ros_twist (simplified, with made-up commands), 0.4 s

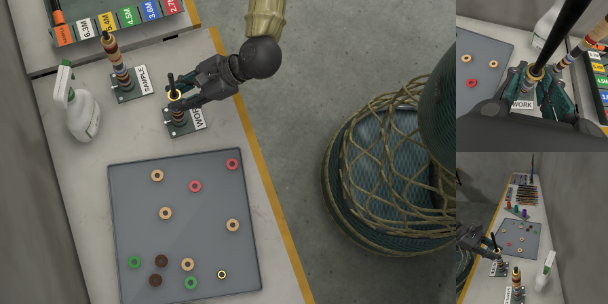R 753 36 173, 72 18 -67, 24 -97 -1, 29. Camera 642 452 1371, -1 -24 -97, -100 -8 2

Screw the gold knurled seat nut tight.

twist: {linear: {x: -0.002, y: 0.007, z: 0.000}, angular: {x: 0.00, y: 0.00, z: -0.50}}
gripper: {position: 0.000}
